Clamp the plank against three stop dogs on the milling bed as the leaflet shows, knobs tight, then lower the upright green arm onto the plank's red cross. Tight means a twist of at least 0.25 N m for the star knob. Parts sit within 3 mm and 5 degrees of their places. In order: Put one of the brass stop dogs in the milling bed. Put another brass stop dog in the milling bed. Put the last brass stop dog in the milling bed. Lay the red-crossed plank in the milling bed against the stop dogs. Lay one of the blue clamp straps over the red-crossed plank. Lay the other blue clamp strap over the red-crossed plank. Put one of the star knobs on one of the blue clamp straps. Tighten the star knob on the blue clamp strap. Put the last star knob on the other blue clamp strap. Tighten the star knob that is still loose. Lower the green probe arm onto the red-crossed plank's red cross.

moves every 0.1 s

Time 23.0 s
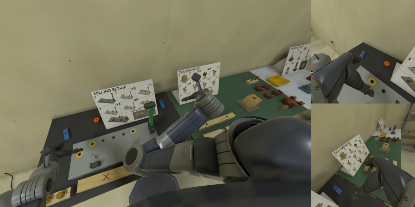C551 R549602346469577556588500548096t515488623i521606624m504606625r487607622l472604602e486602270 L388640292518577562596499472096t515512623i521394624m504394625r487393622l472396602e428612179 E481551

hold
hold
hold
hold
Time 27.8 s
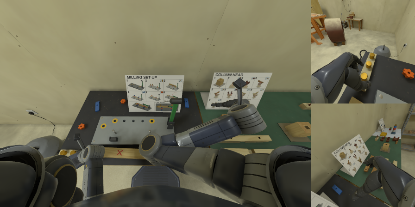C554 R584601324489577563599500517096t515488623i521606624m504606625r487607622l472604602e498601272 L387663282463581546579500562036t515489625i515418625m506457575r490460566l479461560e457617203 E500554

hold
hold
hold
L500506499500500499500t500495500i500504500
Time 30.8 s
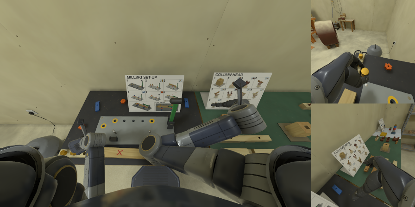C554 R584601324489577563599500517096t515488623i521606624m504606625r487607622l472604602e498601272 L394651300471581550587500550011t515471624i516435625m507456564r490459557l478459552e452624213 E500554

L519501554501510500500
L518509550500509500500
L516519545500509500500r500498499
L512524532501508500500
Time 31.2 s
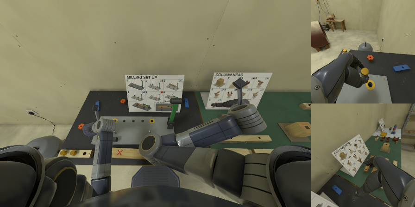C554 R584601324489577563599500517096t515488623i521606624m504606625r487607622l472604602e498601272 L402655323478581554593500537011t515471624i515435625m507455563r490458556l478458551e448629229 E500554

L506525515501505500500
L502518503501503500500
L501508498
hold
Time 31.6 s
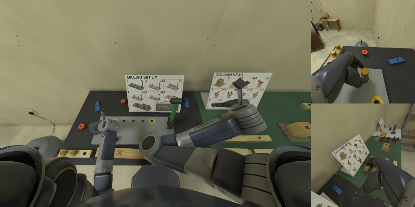C554 R584601324489577563599500517096t515488623i521606624m504606625r487607622l472604602e498601272 L404663327481581556595500532011t515471624i515435625m507455563r490457556l478458551e448629230 E500554

hold
hold
hold
hold
L499498499
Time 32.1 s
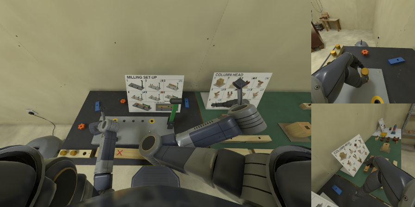C554 R584601324489577563599500517096t515488623i521606624m504606625r487607622l472604602e498601272 L404663327481581556595500532011t515471624i515435625m507455563r490457556l478458551e448629229 E500554

hold
hold
hold
L503503500500500501500
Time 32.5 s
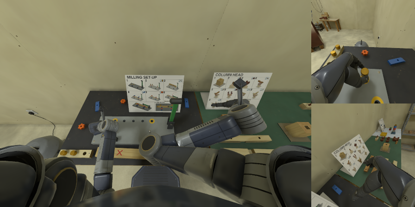C554 R584601324489577563599500517096t515488623i521606624m504606625r487607622l472604602e498601272 L404663327481581556595500532011t515471624i515435625m507455563r490457556l478458551e448629230 E500554

L504507500499500502500
L503510500
L501512499
L500513499
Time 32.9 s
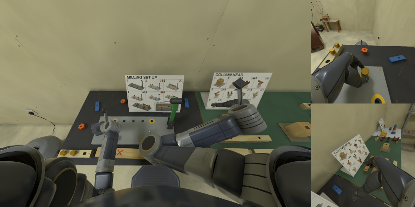C554 R584601324489577563599500517096t515488623i521606624m504606625r487607622l472604602e498601272 L404668328480581555595502532011t515471624i515435625m507455563r490457556l478458551e447629230 E500554

L500512498
L501508499
L501505499
hold
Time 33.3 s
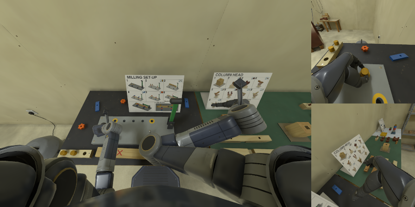C554 R584601324489577563599500517096t515488623i521606624m504606625r487607622l472604602e498601272 L404672328480581555595502532011t515471624i515435625m507455563r490457556l478458551e447629230 E500554

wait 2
L500500499t502489497i502511497
Lt501500500i500501500
Lt500502500i500498500
Lt500502500i500497500
L501499499t500503500i500496500
L501497499t500508500i500492500m500501503r500501502l500501501
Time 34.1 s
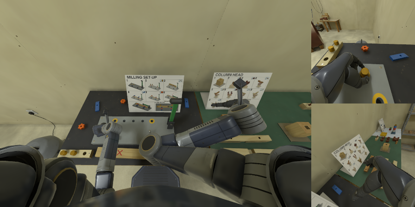C554 R584601324489577563599500517096t515488623i521606624m504606625r487607622l472604602e498601272 L404672328480581555595502532016t515474624i515431625m507455563r490457556l478458551e447629230 E500554

L500490499t500515500i500487500m500500506r500504503l500500503
L499481497500499500500i500489500m500500506r500501505l500501504
L493473488500494500500m500500506r500501504
L486471478500489500500t500503500m500501505r500500507l501502505
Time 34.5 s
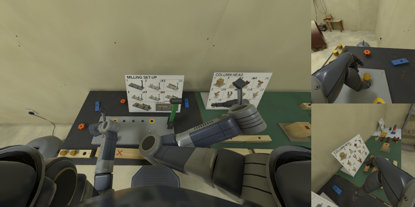C554 R584601324489577563599500517096t515488623i521606624m504606625r487607622l472604602e498601272 L402663324476581554593502538036t515488624i515419625m507456570r490459561l478459555e448629230 E500554

L478478467500486500500i500499500m500501505r500501505l501502503
L473487458500485500500r500500504l501501503
L470494455501484500500r500500502l500500502
L470498455501484500500
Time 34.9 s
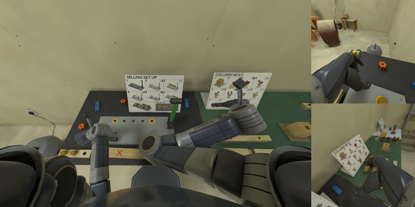C554 R584601324489577563599500517096t515488623i521606624m504606625r487607622l472604602e498601272 L391658309466581548583501556037t515489624i515418625m507457574r490460565l479461559e450628224 E500554

L470500455500484500500
L471502456500484500500
L472505458500485500500
L475508462500486500500e504499498
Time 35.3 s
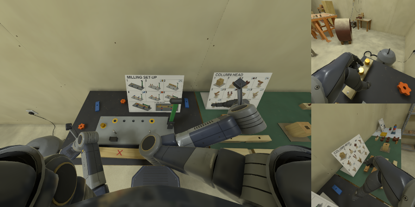C554 R584601324489577563599500517096t515488623i521606624m504606625r487607622l472604602e498601272 L375660287455581538565500576037t515489624i515418625m507457574r490460566l478461559e455626221 E500554

L483512474500490500500
L492514487500494500500
L498509494500497500500
L500503499
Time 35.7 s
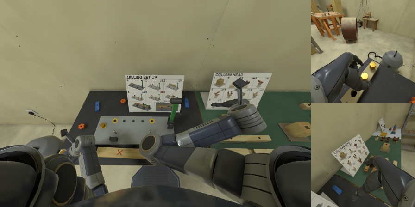C554 R584601324489577563599500517096t515488623i521606624m504606625r487607622l472604602e498601272 L372665282453581535559500581037t515489624i515418625m507457574r490460566l478461559e455626221 E500554

hold
hold
L502504499t500496500i500504500
L503510500501500500500t500495500i500505500
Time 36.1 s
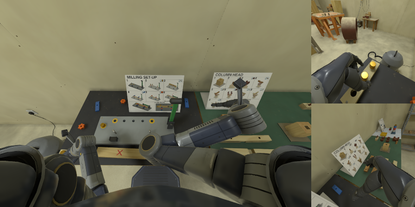C554 R584601324489577563599500517096t515488623i521606624m504606625r487607622l472604602e498601272 L372666282453581535559500581034t515487624i515420626m507457574r490460566l478461559e455626221 E500554

L502514500i500505500
L501514499t500496500i500505500
L500510499t500496500i500505500
L500506499i500506500
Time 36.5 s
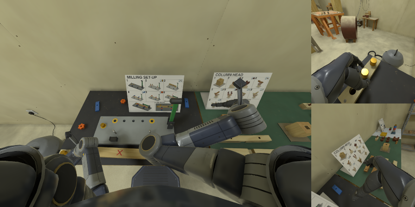C554 R584601324489577563599500517096t515488623i521606624m504606625r487607622l472604602e498601272 L372671282453581535559500581027t515483624i515425626m507457574r490460566l478461559e455626221 E500554

Lt500496500i500506500
Lt499496500i500506500
Lt499496500i500506500
Lt500496500i500506500
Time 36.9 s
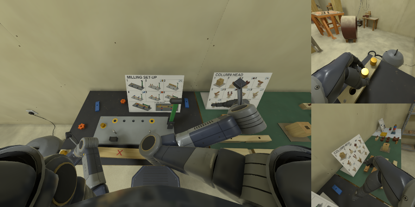C554 R584601324489577563599500517096t515488623i521606624m504606625r487607622l472604602e498601272 L372672282453581535559500581018t515478624i515433626m507457574r490460566l478461559e455626221 E500554

Lt500496500i500506500
Lt500495500i500501500
L501500500t500495500
Lt500499500i500504499
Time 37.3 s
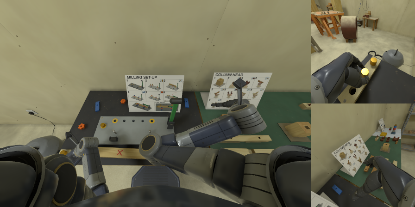C554 R584601324489577563599500517096t515488623i521606624m504606625r487607622l472604602e498601272 L372672282453581535559500581014t515474625i515434626m507457574r490460566l478461559e455626221 E500554

Lt501493498i502513497m500500499r500500499l501500499
Lt501486496i503521494m500500497r500500497l501500497
L500498499t502480493i504525491
L501490500t502480494m500500497r500500497
L502481500t502479494m500500497r500500497l500500498
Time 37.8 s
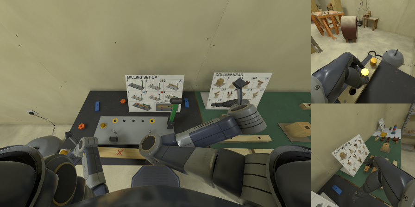C554 R584601324489577563599500517096t515488623i521606624m504606625r487607622l472604602e498601272 L372672282453581535559500581012t515474624i515437626m507457572r490460563l479461557e455626221 E500554

L504473502500505500500m500500497l501500498
L508469507500511500500t503479494m500500497r500500497l501499498
L517472518500518500500m500500497r500500497l500499498
L527477529500523500500
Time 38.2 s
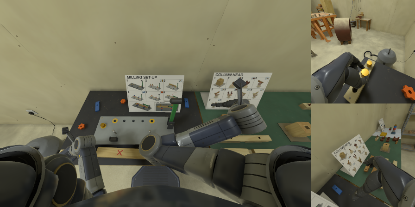C554 R584601324489577563599500517096t515488623i521606624m504606625r487607622l472604602e498601272 L377659287459581542572500570012t514474624i515437626m507456568r490460560l479460554e456625217 E500554

L533485536500525500500i504522492m500500497r500499497l500500498
L534492539500525500500
L534497539501525500500t504478494m500500497l500499498
L534498539501526500500
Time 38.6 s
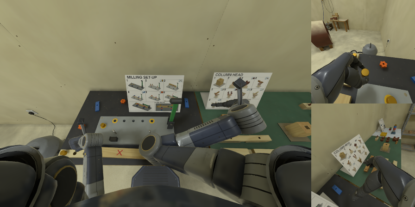C554 R584601324489577563599500517096t515488623i521606624m504606625r487607622l472604602e498601272 L390655302475581553591500543012t514474624i516437626m507456565r490459557l479460552e452623213 E500554

L535499539501526500500m500499498r499499499
L535499540501526500500
L534500540500526500500
L533502540500525501500t503478493r500498499
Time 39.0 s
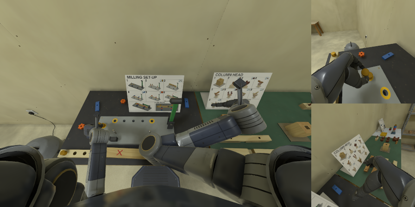C554 R584601324489577563599500517096t515488623i521606624m504606625r487607622l472604602e498601272 L408655323501581558600500499013t515474624i516437626m507455563r490458556l478459551e448625215 E500554

L532506538501524500500
L529510534501522500500
L519515522501516500500
L508517509500509500500
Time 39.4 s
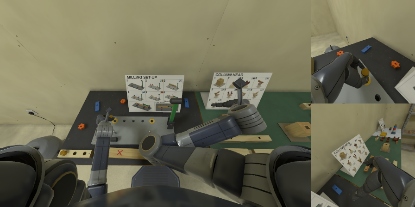C554 R584601324489577563599500517096t515488623i521606624m504606625r487607622l472604602e498601272 L421660337519581556595500467012t515474624i516437626m507455563r490457556l478459551e446627221 E500554

L501510501500504500500
hold
L500500498
hold
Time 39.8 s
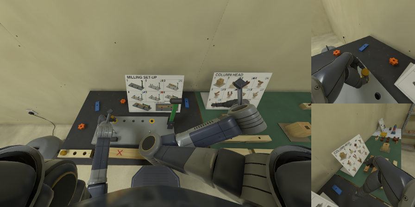C554 R584601324489577563599500517096t515488623i521606624m504606625r487607622l472604602e498601272 L422663338521581555593500464012t515474624i516437626m507455563r490457556l478459551e446627222 E500554

hold
L500503499
L501507499
L501510499
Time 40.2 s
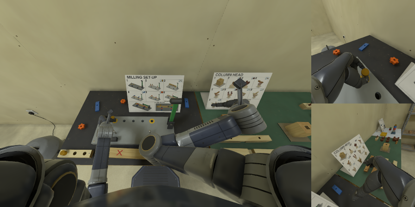C554 R584601324489577563599500517096t515488623i521606624m504606625r487607622l472604602e498601272 L422665338521581555593500464012t515474624i516437626m507455563r490457556l478459551e446627221 E500554

L500512499
L500512499
L501511499
L501508499
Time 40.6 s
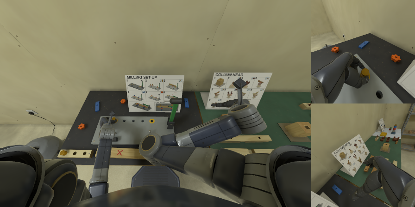C554 R584601324489577563599500517096t515488623i521606624m504606625r487607622l472604602e498601272 L422671338521581555593500464012t515474624i516437626m507455563r490457556l478459551e447627222 E500554

L500505499
hold
hold
hold
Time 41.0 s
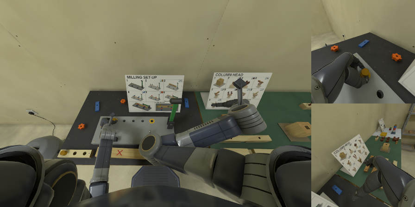C554 R584601324489577563599500517096t515488623i521606624m504606625r487607622l472604602e498601272 L422672338521581555593500464012t515473624i516437626m507455563r490457556l478459551e447627222 E500554

L501500499t502489498i502512497
Lt500501500i500501500
Lt500502500i500499500
Lt500503500i500498500
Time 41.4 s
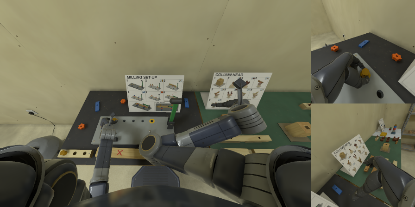C554 R584601324489577563599500517096t515488623i521606624m504606625r487607622l472604602e498601272 L422672338521581555593500464015t516475625i516435626m507455563r490457556l478459551e447627222 E500554

Lt500503500i500497500
L500497499t500507500i500491499m500501503r500501502l500501502
L500489499t500514500i500483499m500501506r500504503l500501504
L498480497500499501500t500511500m499500507r500501505l500501503
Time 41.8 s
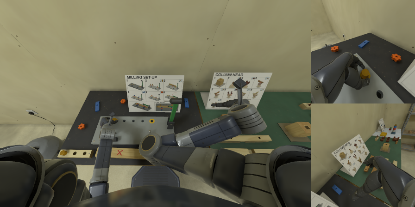C554 R584601324489577563599500517096t515488623i521606624m504606625r487607622l472604602e498601272 L422670338521581555593500464026t516482625i516427626m507456565r490458558l478459553e447627222 E500554

L489473489500495501500m499500506r500501503l501501505
L478471479500490500500i499498500m499500505r500499505l501501504e500496489
L468478469500487499500m500500504r500501505l501501504
L461488463501486499500m500500503l500500502
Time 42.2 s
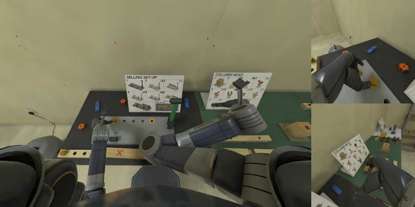C554 R584601324489577563599500517096t515488623i521606624m504606625r487607622l472604602e498601272 L412660329513581557597500477037t515489624i515418625m506456573r490459563l479461558e447625217 E500554

L458495461501486500500r500500502l500500501
L458498462500485500500r500500501l500500501
L457499462500485500500r500500501
L457500461501486500500
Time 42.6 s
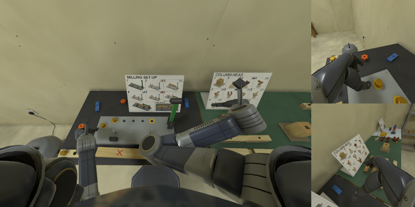C554 R584601324489577563599500517096t515488623i521606624m504606625r487607622l472604602e498601272 L393658313501581559600500499037t516489624i515418625m506456574r490460566l479461560e452622211 E500554

L458499461501486501500e507496495
L458499461500485501500e505499499
L458501461500485500500
L459502462501485500500
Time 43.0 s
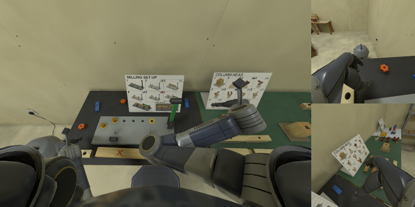C554 R584601324489577563599500517096t515488623i521606624m504606625r487607622l472604602e498601272 L375658298489580559598500518037t516489624i515418625m506456574r490460566l479461560e455622210 E500554

L460504464501486501500
L464508467500488501500
L476512478500491500500
L488514488500494500500
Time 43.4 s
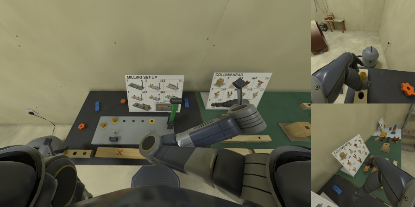C554 R584601324489577563599500517096t515488623i521606624m504606625r487607622l472604602e498601272 L358661284478580556593500537037t516489624i515418625m506456574r490460566l479461560e456624216 E500554

L496509494500497501500
L500503498
hold
hold
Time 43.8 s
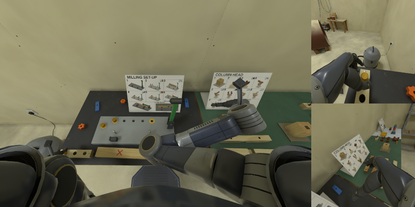C554 R584601324489577563599500517096t515488623i521606624m504606625r487607622l472604602e498601272 L356665282475579556592500540037t516489624i515418625m506456574r490460566l479461560e456625217 E500554

L502505500t499496500i500504500
L502511500500499499500t499495500i500505500
L502513500i500505500
L501513500t500496500i500505500
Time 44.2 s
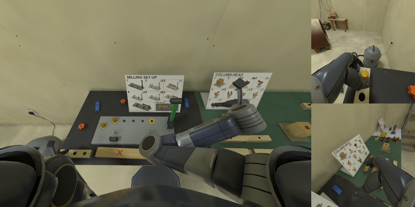C554 R584601324489577563599500517096t515488623i521606624m504606625r487607622l472604602e498601272 L356669282475580555591500541031t515485624i515422625m506456574r490460566l479461560e457625218 E500554

L501511499t500496500i500505500
L501506499t500496500i500505500
L501502499t500496500i500505500
Lt500496500i500505500
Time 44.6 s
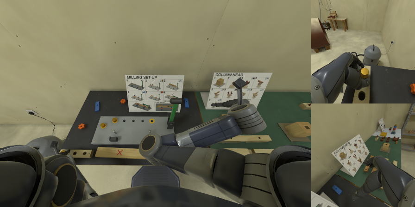C554 R584601324489577563599500517096t515488623i521606624m504606625r487607622l472604602e498601272 L357672282476580555591500541024t515481625i515427626m506456574r490460566l479461560e457625218 E500554

L500500499t500496500i500506500
Lt500495500i500506500
Lt500495500i500506500
Lt500495500i500506500
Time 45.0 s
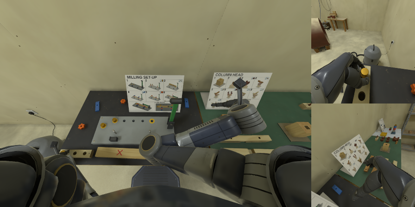C554 R584601324489577563599500517096t515488623i521606624m504606625r487607622l472604602e498601272 L356672282476580555591500541016t515476625i515433626m506456574r490460566l479461560e457625218 E500554

Lt500495500i500501500
Lt500499499i500503499
Lt501491498i502511497m500500499r500500499l500500499
Lt501484495i503519494m500500497r500500497l501500497
L501497499t502478494i504523492
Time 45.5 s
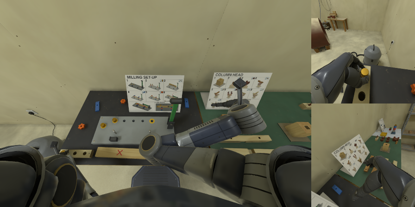C554 R584601324489577563599500517096t515488623i521606624m504606625r487607622l472604602e498601272 L356672282476580555591500541012t515473624i516436626m506456572r490460564l479461558e457625218 E500554

L501489499m500500497r500500497
L502478499501501500500i503522492m500500497r500500497l501500497e497497491
L505467500501506500500m500500497
L511461503500511500500t503479493m500500497r500500497
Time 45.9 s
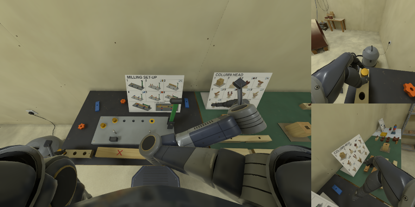C554 R584601324489577563599500517096t515488623i521606624m504606625r487607622l472604602e498601272 L358662283479579557594499535012t514473624i516436625m506456569r490460561l479461555e456624214 E500554

L525462509500516501500m500500497r500500497l500500498
L539468516500519501500
L549479520500520500500m500500497r500499497l500499498
L553489522501520500500e497477469
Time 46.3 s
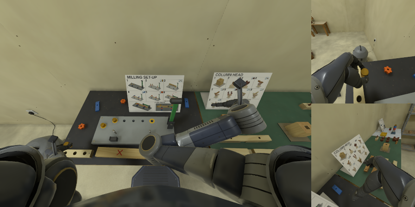C554 R584601324489577563599500516096t515488623i521606624m504606625r487607622l472604602e498601272 L373651289493580560599500512012t515473624i516436625m506456566r491460558l479461553e455616202 E500554

L554496522501520500500m500500497l500499499e495479473
L555499522500520500500e493483480
L555500523500521499500m500499498r499499499l500499499e491487485
L554499523501521499500e488491490
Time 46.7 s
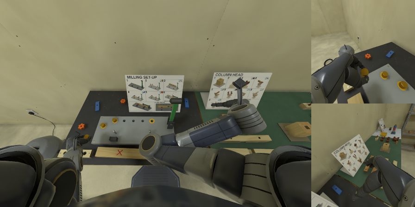C554 R584601324489577563599500517096t515488623i521606624m504606625r487607622l472604602e498601272 L398650299512580559598500481012t515473624i516436625m506456563r490459557l479459552e452609192 E500554

L554499523501520500500e486495494
L554499523500520500500e483499499
L554499523500521500500r500498499e481503503
L555499524501520500500e480508508
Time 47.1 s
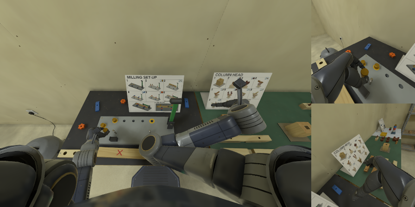C554 R584601324489577563599500517096t515488623i521606624m504606625r487607622l472604602e498601272 L426650311531580552586500448012t515473624i516436625m506455563r490457556l478459551e446609192 E500554

L555499524500520500500
L554499523500520500500
L554499523500520499500
L554499523500520499500
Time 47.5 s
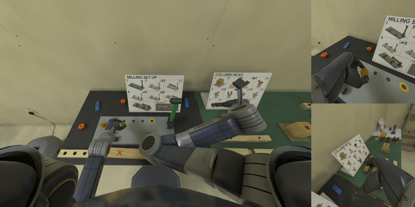C554 R584601324489577563599500517096t515488623i521606624m504606625r487607622l472604602e498601272 L451650321546579540566500425012t515473624i516436625m506455563r490457556l478459551e438616200 E500554

L555499523501521500500
L555500524501520500500
L554501524500520500500
L553504523500520500500
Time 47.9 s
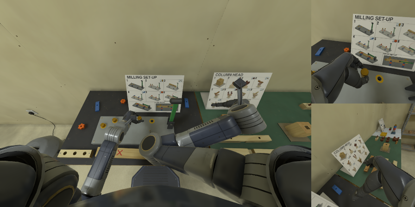C554 R584601324489577563599500516096t515488623i521606624m504606625r487607622l472604602e498601272 L472651330555580526543500410012t515473624i516436625m506455563r490457556l478459551e436625217 E500554

L550513521500519500500t504479493l500499500
L543522518500518500500
L526525511501513499500
L509523504501507499500
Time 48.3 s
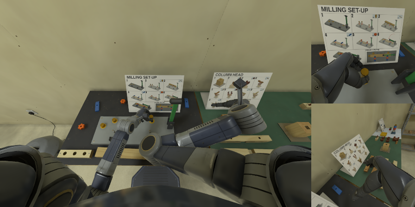C554 R584601324489577563599500517096t515488623i521606624m504606625r487607622l472604602e498601272 L491661337560579510517500401012t516473624i515436625m506455563r490457556l478458551e440629231 E500554

L500514500500503500500
L498504499
hold
hold
hold
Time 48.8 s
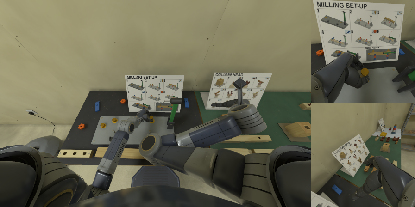C554 R584601324489577563599500517096t515488623i521606624m504606625r487607622l472604602e498601272 L491663337560579509515500401012t516473624i515436625m506455563r490457556l478458551e440630232 E500554

hold
L502503499502500501500
L503508499
L502511498501500501500
